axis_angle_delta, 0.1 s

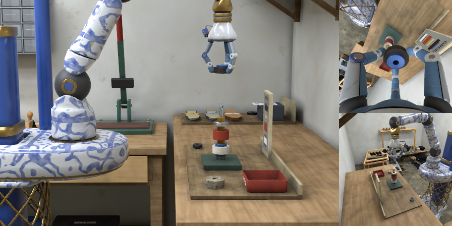R 536 76 323, 0 1 -100, 100 4 0, 52, tips 0 -32 146, 30 17 146, -30 17 146. Base. Camera 338 -1628 457, 2 99 -16, 100 -2 0

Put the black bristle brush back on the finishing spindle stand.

position: -0.6 -4.1 -0.3; rotation: -0.79 0.59 -0.13 0.4; gripper: 3.7; thumb: 0.0 1.6 -0.5; index: -2.1 -1.2 -0.9; middle: 2.1 -1.1 -0.8
base: 0.0 0.0 0.0
